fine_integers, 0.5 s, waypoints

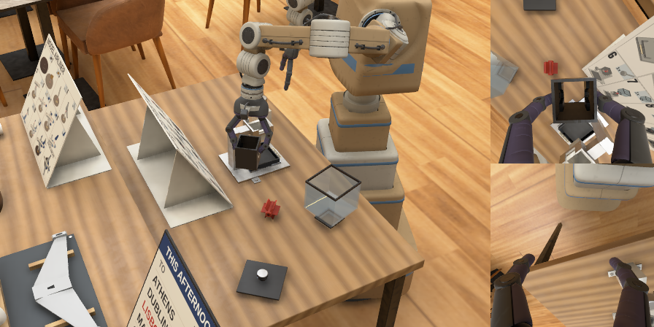R 260 -121 81, 19 0 -98, -1 100 0, 120, tips 0 -69 146, 0 68 146. L 413 429 188, 6 20 -98, 97 -25 1, 53, tips 0 38 146, 0 -32 146. Base. Camera 471 1727 1171, -3 -78 -63, -100 5 -1
26021,-12148,8073,-194,29502,15,12026,0,-6861,14635,0,6824,14625,41269,42862,18815,-23815,-18372,-2630,5348,0,3847,14556,0,-3161,14618,0,0,0

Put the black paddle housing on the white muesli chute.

26014,-12186,8068,-195,29491,27,12040,0,-6856,14637,0,6832,14618,39698,25389,24112,-17331,-23669,-2056,3899,0,1567,13999,0,171,13410,1,-11,0
